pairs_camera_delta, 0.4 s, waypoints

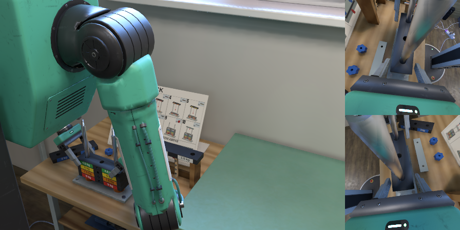R -194 193 1325, -56 52 65, 49 -43 76, 68. L -332 160 1393, 56 82 9, -49 42 -76, 70. Base. Camera 920, -1 -87 -48

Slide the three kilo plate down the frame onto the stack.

R: position x=+4 y=-9 z=-8 rotation rx=+0.2 ry=+0.1 rz=-0.3 grip=+6 | L: position x=-4 y=-12 z=-3 rotation rx=+0.2 ry=-0.2 rz=+0.2 grip=+4 | base forward=+0 left=+0 turn_left=+0.0
